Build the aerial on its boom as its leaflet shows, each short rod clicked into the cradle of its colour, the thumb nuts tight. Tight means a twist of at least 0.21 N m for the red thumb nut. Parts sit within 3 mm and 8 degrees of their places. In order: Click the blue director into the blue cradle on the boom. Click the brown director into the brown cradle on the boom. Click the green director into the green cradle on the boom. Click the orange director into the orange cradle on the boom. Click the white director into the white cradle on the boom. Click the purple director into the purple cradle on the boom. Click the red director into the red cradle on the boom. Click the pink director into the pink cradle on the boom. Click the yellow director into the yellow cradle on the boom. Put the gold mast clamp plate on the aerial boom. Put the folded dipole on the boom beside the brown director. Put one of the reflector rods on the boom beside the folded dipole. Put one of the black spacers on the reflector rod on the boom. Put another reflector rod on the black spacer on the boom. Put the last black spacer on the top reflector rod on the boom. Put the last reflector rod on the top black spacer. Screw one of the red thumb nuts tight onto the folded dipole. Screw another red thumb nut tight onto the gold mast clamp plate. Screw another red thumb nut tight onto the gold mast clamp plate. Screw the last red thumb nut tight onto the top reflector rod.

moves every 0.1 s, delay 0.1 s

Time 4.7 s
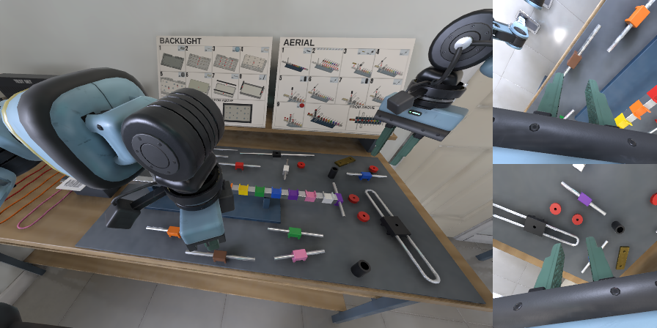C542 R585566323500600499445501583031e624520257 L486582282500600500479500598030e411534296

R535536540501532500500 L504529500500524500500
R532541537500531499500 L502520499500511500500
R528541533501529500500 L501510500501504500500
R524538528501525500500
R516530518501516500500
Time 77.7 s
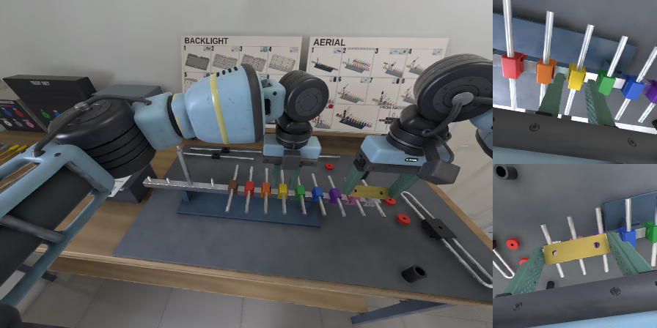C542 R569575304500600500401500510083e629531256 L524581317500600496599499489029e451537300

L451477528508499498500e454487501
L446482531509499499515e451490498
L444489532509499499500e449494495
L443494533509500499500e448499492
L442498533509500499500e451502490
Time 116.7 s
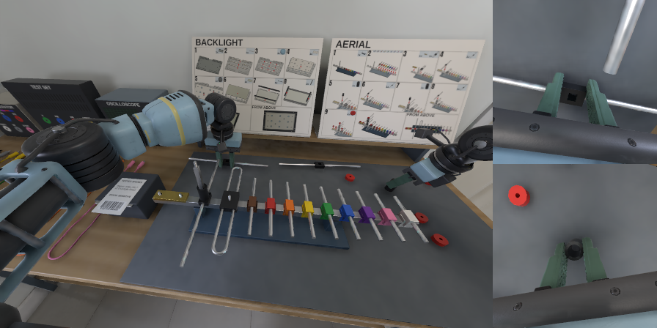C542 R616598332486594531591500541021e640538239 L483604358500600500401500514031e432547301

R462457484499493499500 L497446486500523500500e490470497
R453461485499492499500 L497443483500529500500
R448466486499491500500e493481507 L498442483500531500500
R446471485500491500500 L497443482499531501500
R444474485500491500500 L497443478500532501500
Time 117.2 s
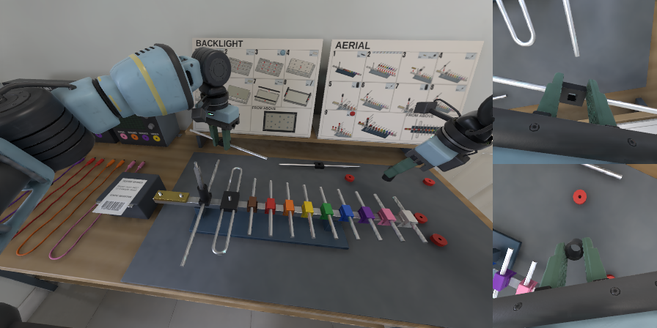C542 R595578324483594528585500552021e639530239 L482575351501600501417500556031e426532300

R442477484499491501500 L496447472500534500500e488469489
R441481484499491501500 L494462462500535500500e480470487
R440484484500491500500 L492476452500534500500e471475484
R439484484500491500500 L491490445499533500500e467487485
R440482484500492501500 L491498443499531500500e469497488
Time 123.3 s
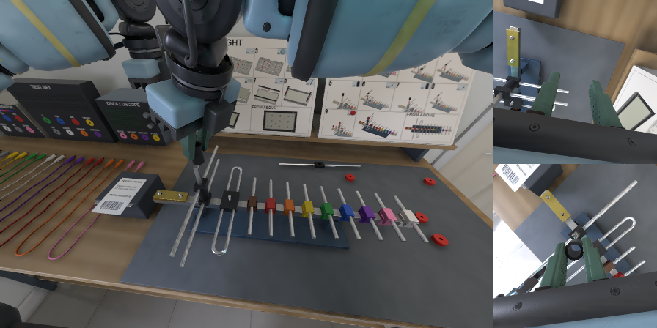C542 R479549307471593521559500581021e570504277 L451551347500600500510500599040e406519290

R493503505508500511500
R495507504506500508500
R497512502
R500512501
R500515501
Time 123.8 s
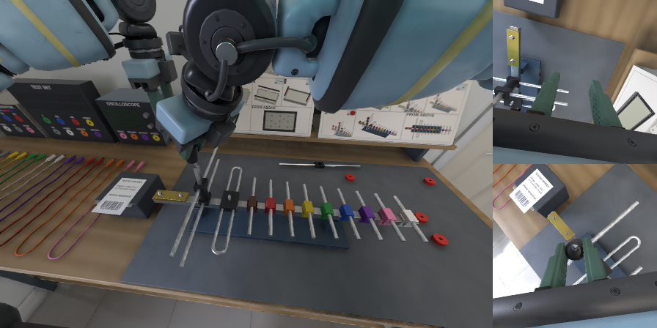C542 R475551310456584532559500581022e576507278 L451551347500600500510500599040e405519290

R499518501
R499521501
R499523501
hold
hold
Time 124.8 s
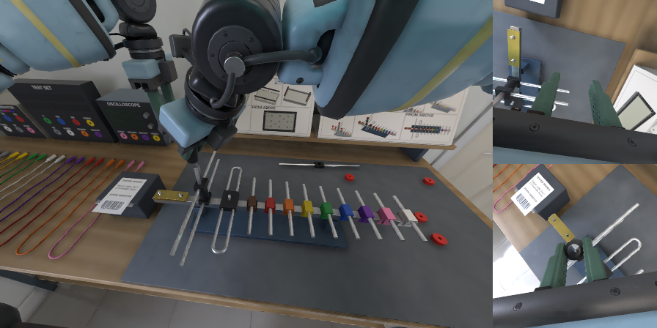C542 R476551310455583533559500581021e577507278 L451551347500600500510500599040e406519290

R500493500
R500491500
hold
hold
hold
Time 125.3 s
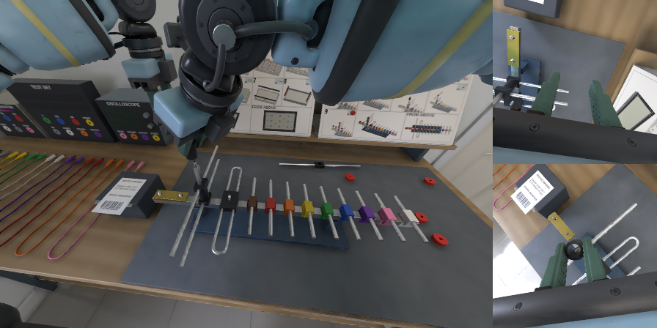C542 R476549310457585531559500581021e576506278 L451551347500600500510500599040e406519290

R500504500
R500507500
R500511500e501501501
R500513500e501501501
R500513500
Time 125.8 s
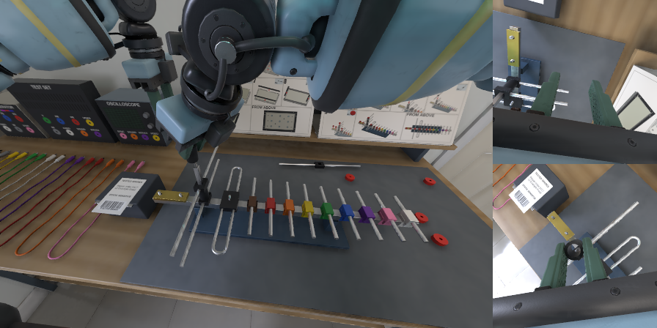C542 R475551310456584532559500581022e576507278 L451551347500600500510500599040e405519290

R500515500
R500519500
R500522500
hold
hold
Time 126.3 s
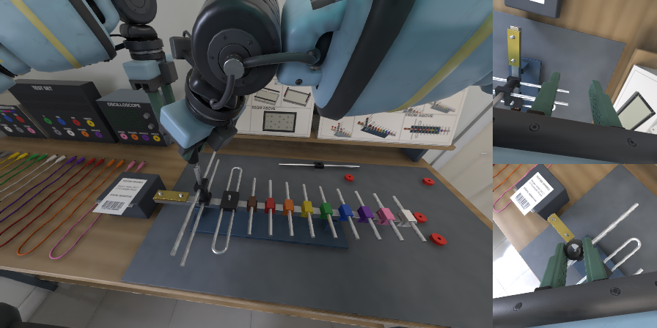C542 R476552310454582534559500581021e577507278 L451551348500600500510500599040e405519290

R500515501
R500508501
R497490502
R499482499
R499487499
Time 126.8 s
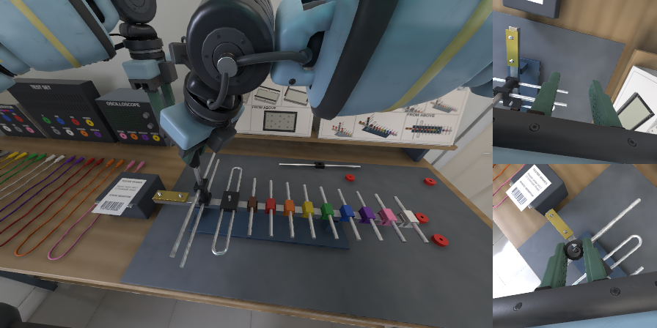C542 R476551310457585531559500581021e575506278 L451551347500600500510500599040e406519290

R500495501
hold
hold
R501503500500500501500
R500507501
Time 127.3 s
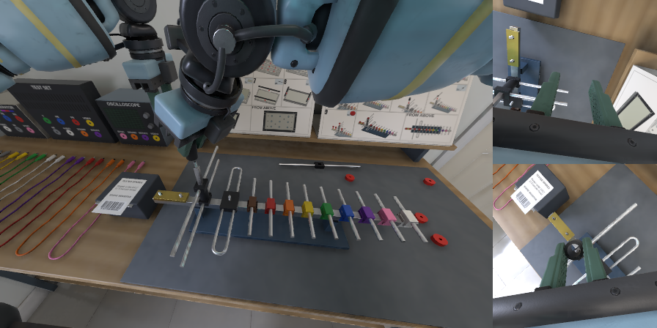C542 R476549310457585531559500581021e576506278 L451551347500600500510500599040e406519290

R500512501
R500514500
R500513500
R500516500
R500519500
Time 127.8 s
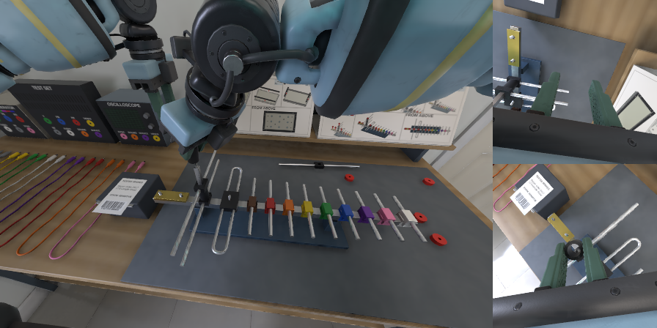C542 R476552311455583533559500581021e577508279 L451551347500600500510500599040e405519290

R500522500
hold
hold
R499515500
R499508500
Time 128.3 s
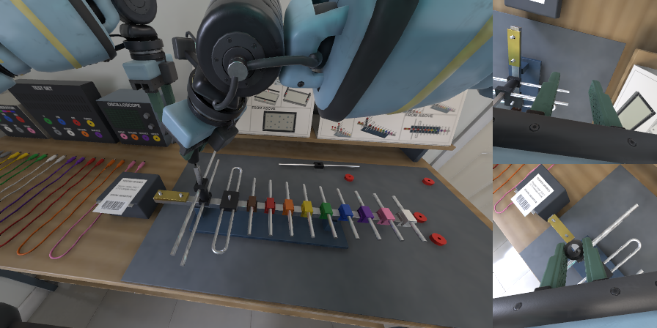C542 R476552311454582533559500581022e577508279 L451551348500600500510500599040e405519290

R500500500
R500493500
R500492500
hold
R499499500
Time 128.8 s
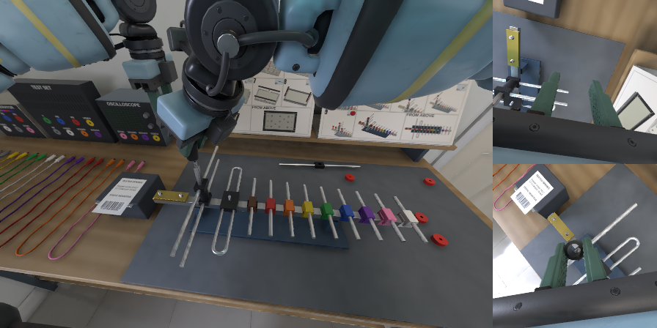C542 R476550310456584531559501581021e576507278 L451551347500600500510500599040e406519290

hold
R500500500
R500503499e500497498
R500507499
R500511499
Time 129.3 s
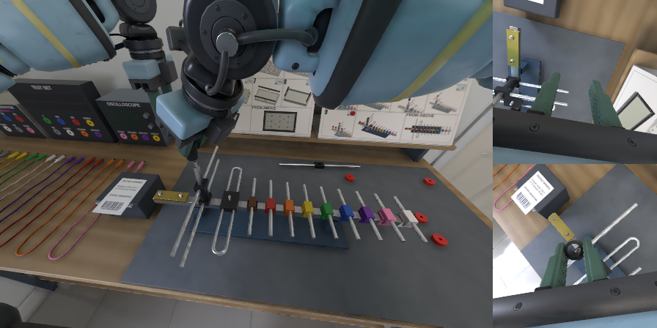C542 R476550310456584531559501581021e576506278 L451551347500600500510500599040e405519290

R500514500
R500513500
R499509501
R500507500
R500508500
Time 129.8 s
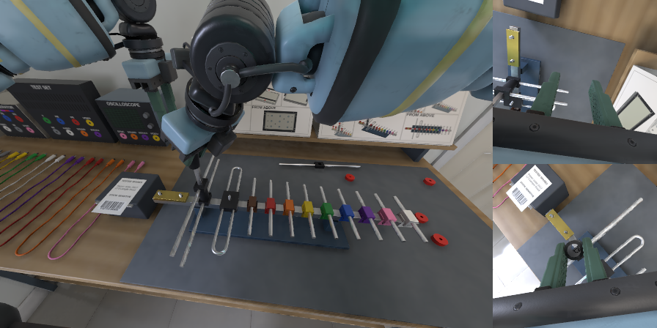C542 R476555310456584531559501581021e576508278 L451551347500600500510500599040e406519290

R500509500499500499500
hold
hold
hold
R500503500497500496500
R501498499496500494500
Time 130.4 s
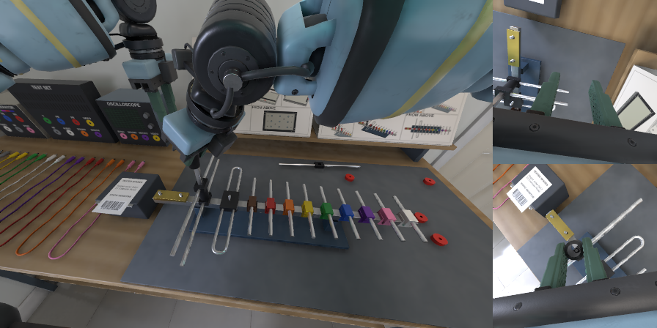C542 R476555310455584532559501581021e576508279 L451551347500600500510500599040e405519290

R501497500496500493500
R501497500496500493500
R500500499497500495500
R500502500
R500505500
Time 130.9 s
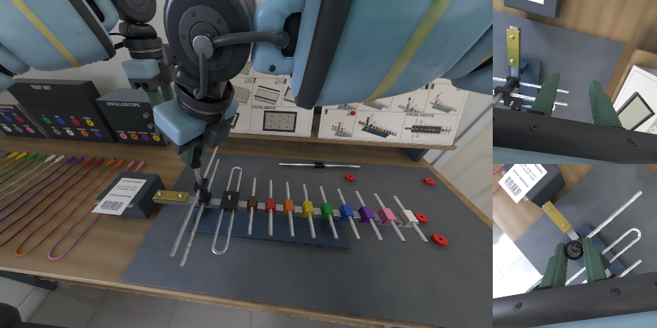C542 R476554309465590526559500581021e571507279 L451551347500600500510500599040e406519290

R500506500
R500507500
R500507500
R500505500
hold
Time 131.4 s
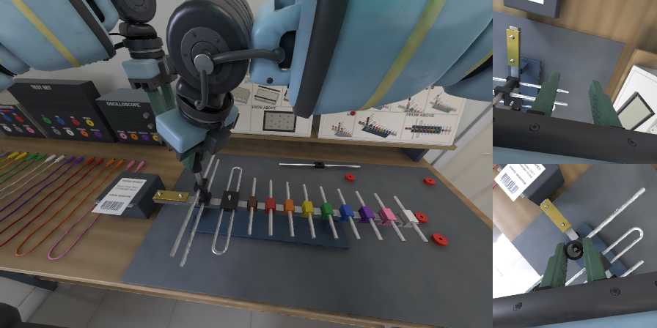C542 R476557309466590526559499581021e571508279 L451551347500600500510500599040e406519290

hold
hold
R500509500
R500519500
R500523500
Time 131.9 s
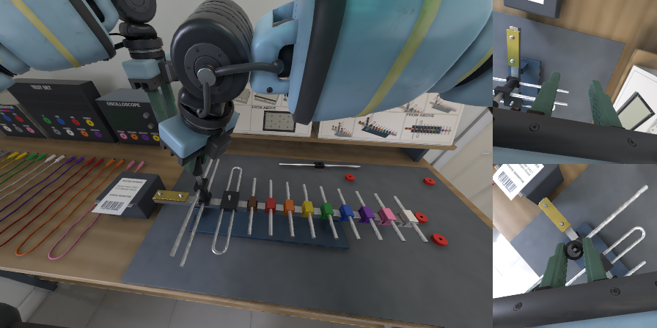C542 R476561309466590526559500581021e571509280 L451551347500600500510500599040e406519290

R500522500
R500514500
R500506500500500500513
hold
hold
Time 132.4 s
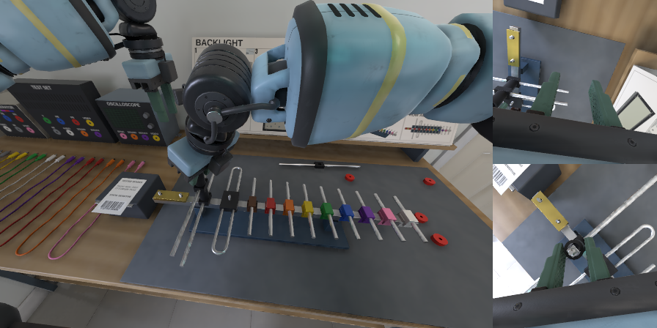C542 R476568309466590526559500581033e571512281 L451551347500600500510500599040e406519290

hold
R500498499
R503491497
R509484496
R522482500500504500500e518487491
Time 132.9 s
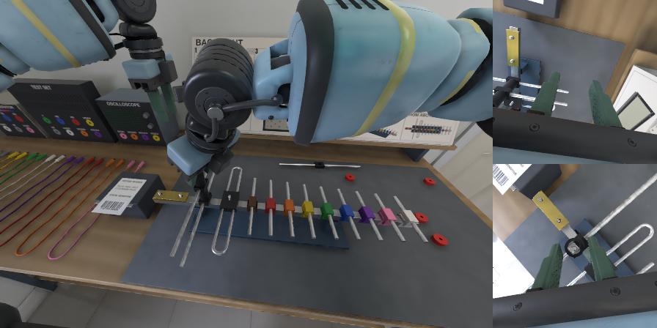C542 R477566309466590526559500581034e572512281 L451551347501600500510500599040e406519290

R535487507500508499500
R546501517501512499500
R553515525501515499500
R557518529501517499500
R558514530502517499510e535505489
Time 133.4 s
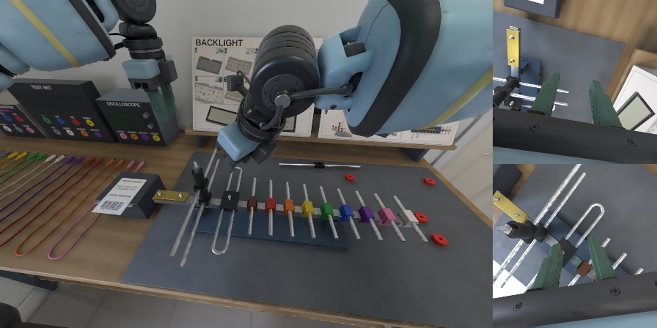C542 R500565317473590533574498567034e587509276 L451551347501600500510500599040e405519290

R559508530503517500500e534503486
R559505530503517500500e532505486
R559506530503517500500e529508487
R559509530503517501500e527509487
R556517529504517502500
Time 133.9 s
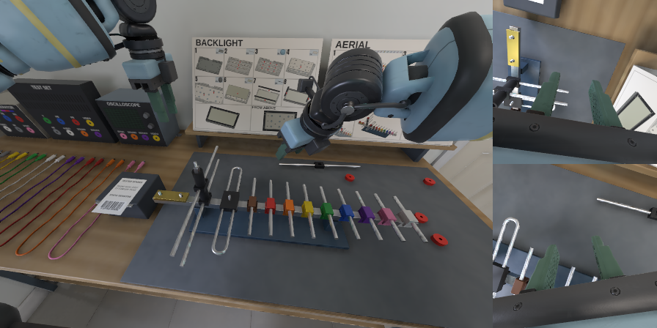C542 R532570333485588545592496540044e605513270 L451551347501600500510500599040e405519290

R554525528505517502500
R550533526506517502500
R546538524506517502500
R542540522506515503500e512522498
R538538520505513503500e508521500
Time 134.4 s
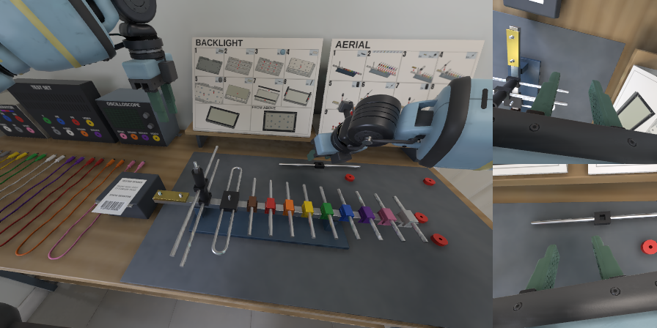C542 R563589349498582557600498506044e618526265 L451551347501600500510500599040e405519290

R526530516504509502500e504518502
R513520511502505501500e499511504
R504509506501502500500e498504503
Re500503501
hold
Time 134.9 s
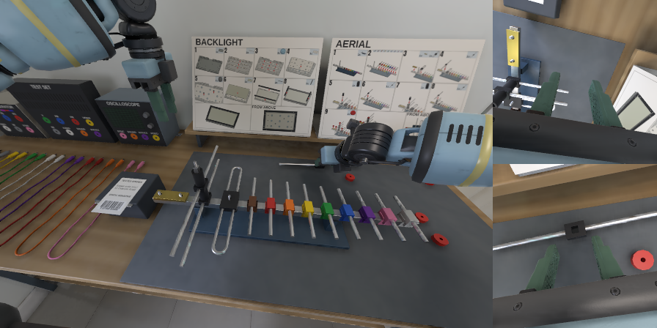C542 R570598354502580560600500497044e619531266 L451551347501600500510500599040e406519290

hold
R501508506
R502515511
R502519513
R501517513
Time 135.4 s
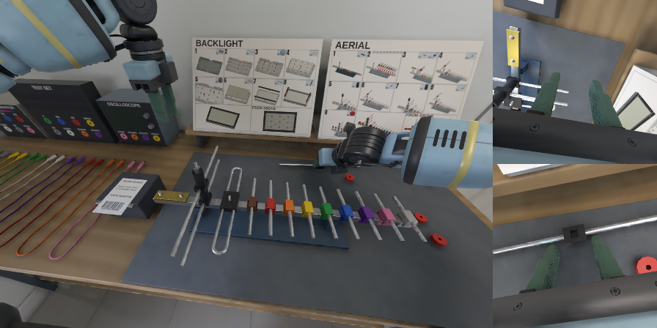C542 R571604358502580560600500497044e617535269 L451552347500600500510500599040e405519290

R500511508
R499504503500500500460
R500500501500500500460
R500500500500501500462
hold
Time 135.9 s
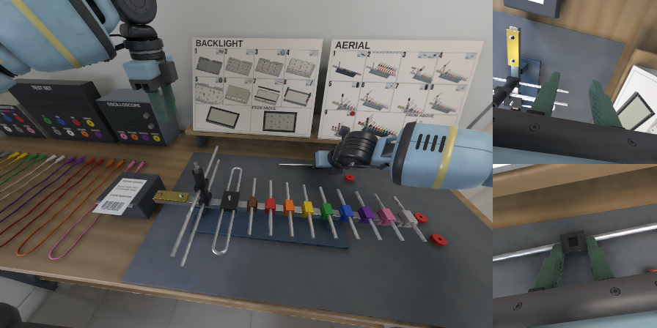C542 R571607360502580560600500497031e616537271 L451552347500600500510500599040e405519290

R500500500500500500500
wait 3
R500498499
R500491494e504492496
R499482487e507486491
R496468477499498500500e512480485
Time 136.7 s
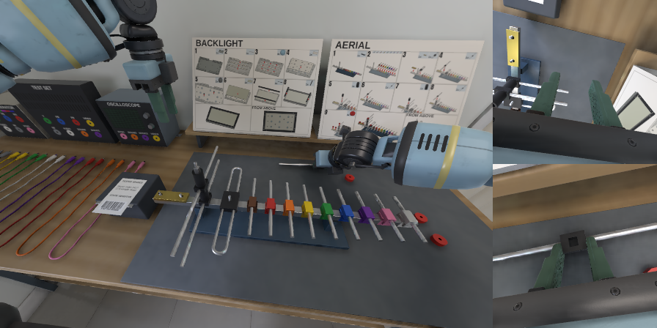C542 R571604358502580560600500496031e617534269 L451552347500600500510500599040e406519290

R491456470498496499500e513474481
R482449470497490498500 L500499500
R473450473494485497500
R465449478493480497500
R459451481492476498500
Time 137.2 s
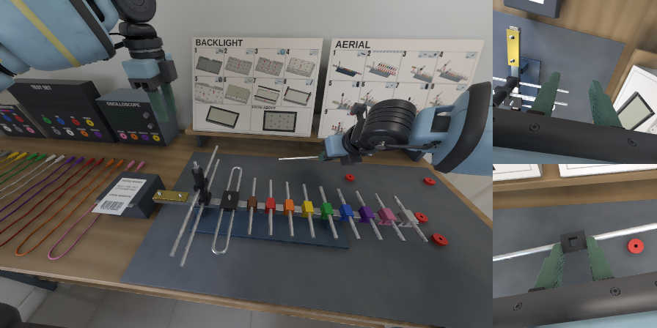C542 R563582345497583556600498510031e621522262 L451551347501600500510500599040e406519290

R454454482493474498500
R450459481495473499500e481482508
R445468478496472500500e479485510
R441477476497472501500
R439488475498473502500
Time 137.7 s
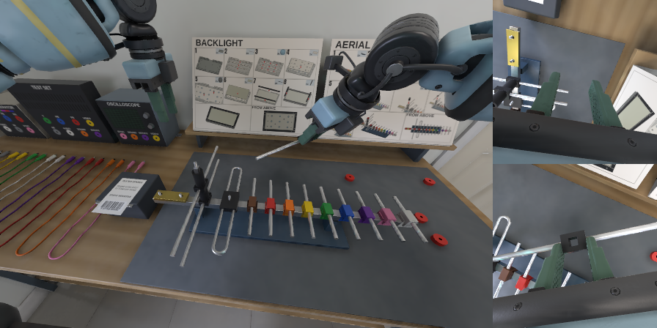C542 R534558333473589538580499560031e610512266 L451551347500600500510500599040e406519290

R438495475499474503500
R438496475500475504500
R437495475501475505500e471505518
R438493475502475507500e469504517
R439490476503476507500
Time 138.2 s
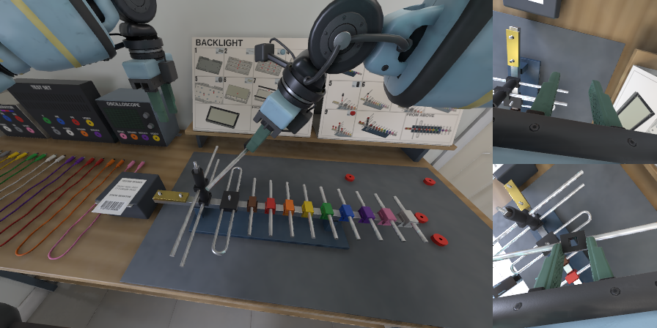C542 R500554319454587519542503591031e594514276 L451551347500600500510500599040e406519290

R445489478504478507500
R453492482504482507500
R468499489502489505500
R481506495501496502500
R492506499501499501500
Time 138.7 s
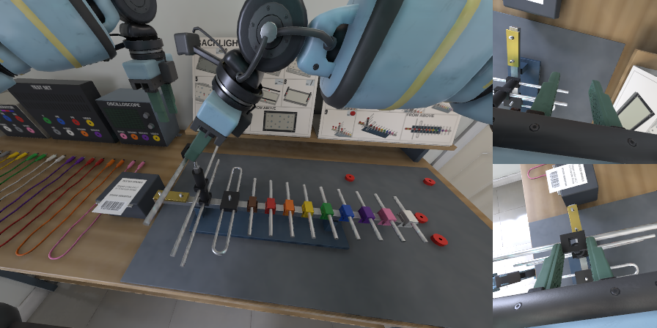C542 R475552309441580506511500599031e581518282 L451551347500600500510500599040e406519290

hold
hold
hold
R505501500
R510502499
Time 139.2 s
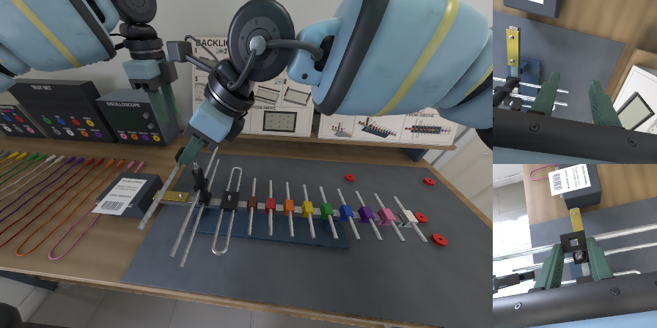C542 R474553309440580507511500599031e580518282 L451551347500600500510500599040e406519290

R511504499
R508506499
R504510500499500500500
R501513500
R500511500
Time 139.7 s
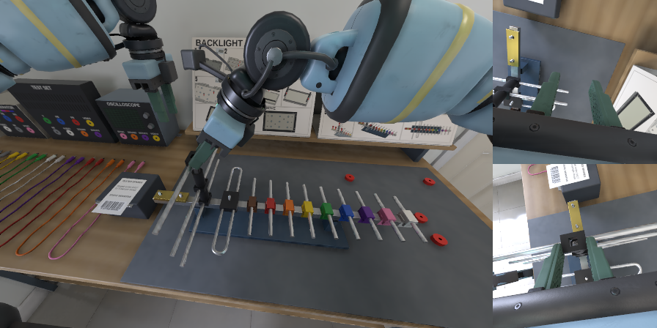C542 R478556309440580506511500599031e585521282 L451551347501600500510500599040e406519290

R500507500
R500506500
R500507500
R500505500
hold
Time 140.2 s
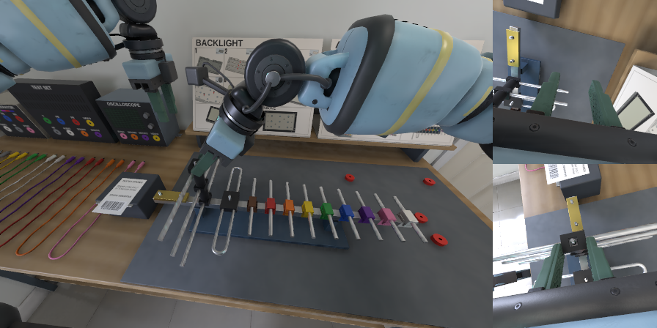C542 R478560309440580506511500599031e585523283 L451551347501600500510500599040e406519290

hold
R500502500
R500503500500501500512
R500503500
hold
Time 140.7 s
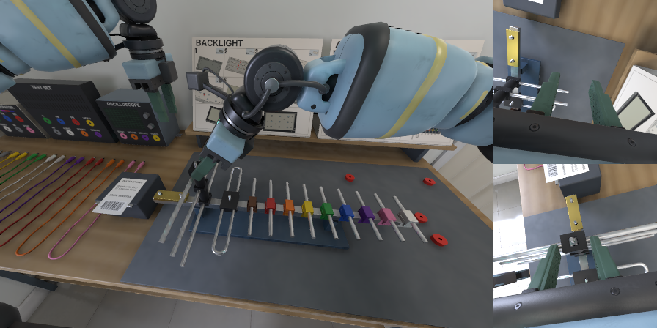C542 R478562309440580507512500599043e585523283 L451551347500600500510500599040e406519290

hold
R501499500
R506493500
R513487500501500499500
R528485503500500497500e518491491
R543489507499499494500e526493488
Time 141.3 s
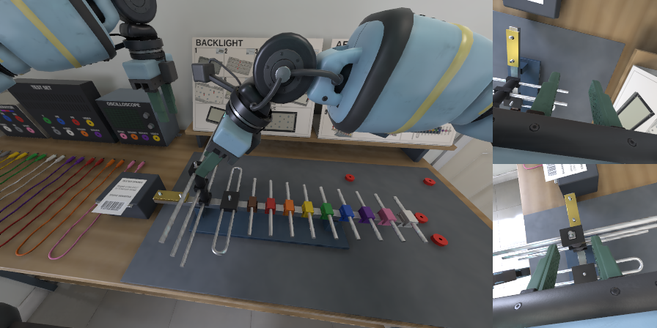C542 R485557309442581507512500599043e590521281 L451551347501600500510500599040e406519290

R553502513499500491500
R556515518499500489500
R558519520499500488500
R559518520498500487497
R559515520498500487500e515501492
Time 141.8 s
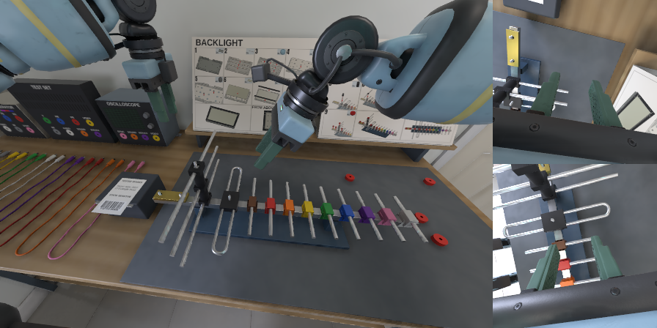C542 R515563319459591505511500599040e603523275 L451551347501600500510500599040e406519290

R559514521499500487500e514499491
R559514521499500487500e513501492
R559517520499500487500e511503494
R558521520499500487500
R556525519498500487500
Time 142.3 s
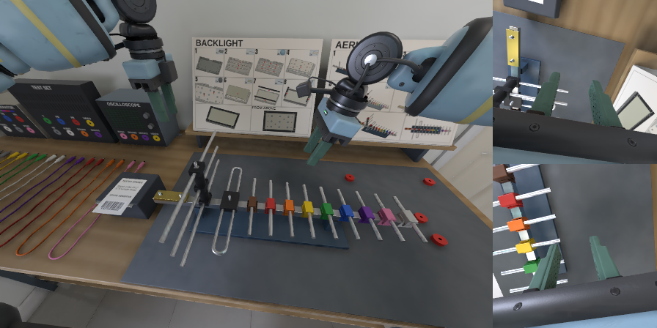C542 R545571329480598503511500599040e609524272 L451551348501600500510500599040e406519290

R553527518498500488500
R547526516499500489500
R535521511500500491500
R522512507500500494500
R510505504
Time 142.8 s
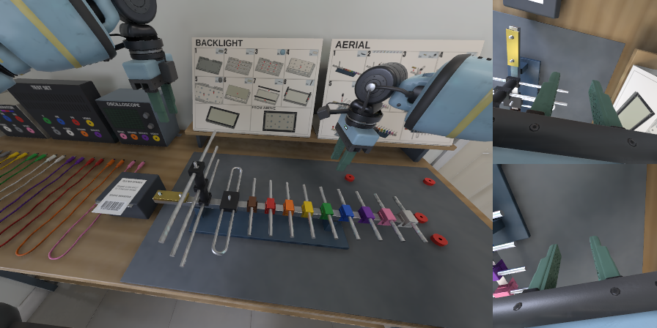C542 R569583337499600500511500599040e612529271 L451551347500600500510500599040e405519290

hold
hold
hold
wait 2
B500498500
B501495500
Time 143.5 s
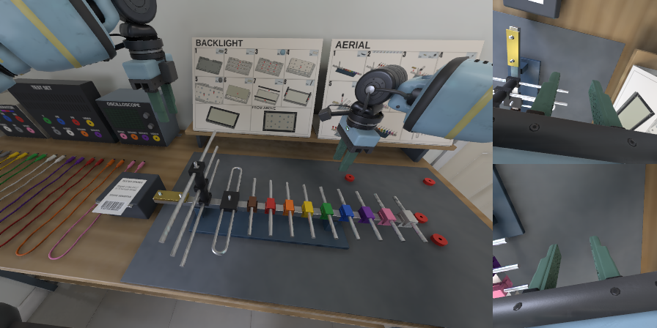C542 R571584338500600500511500599040e612529271 L451551347501600500510500599040e406519290

B502491500
R501501500 B502487500
B502483500
B503479500
B503476500
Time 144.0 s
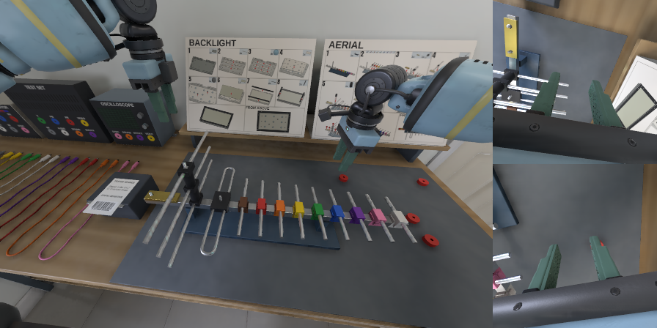C542 R571584337500600500511500599040e611529271 L451551348501600500510500599040e405519290

B504474500
B504471500
B505469501
B505467501
B505465500
